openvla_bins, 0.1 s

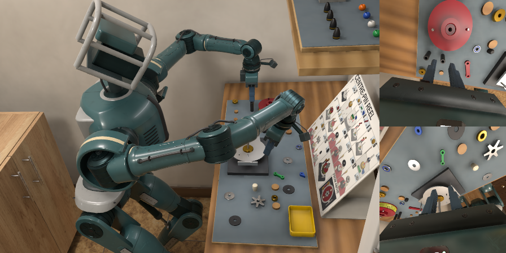R 263 72 1290, -16 68 72, -52 56 -65, 27. L 253 -125 1587, 11 79 60, -14 61 -78, 30. Base. Camera 976, -11 -79 -60

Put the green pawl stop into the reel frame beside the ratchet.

138 141 125 128 142 134 63 128 128 128 128 128 128 71 128 128 128
